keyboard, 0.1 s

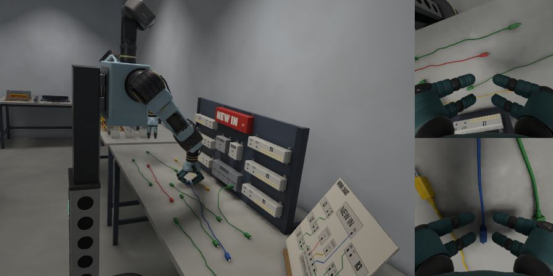R -38 585 1431, -1 100 3, -97 0 -25, 24, tips 19 -20 109, 19 20 109, -19 20 109, -19 -20 109. L -281 418 1664, 3 100 0, -15 0 99, 23, tips 19 20 109, 19 -20 109, -19 -20 109, -19 20 109. Base. Camera 589, 2 22 97, 100 -9 0

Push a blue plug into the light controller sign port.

R> f3
